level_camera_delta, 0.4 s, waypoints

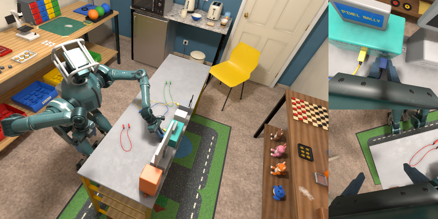R -308 898 585, 0 100 0, 38 0 93, 110. L 101 1111 820, 54 81 -22, -37 -1 -93, 20. Base. Camera 1160, 8 72 69, 99 -11 0

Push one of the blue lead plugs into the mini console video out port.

R501501500500500500500 L509501497500500500491 B500500500
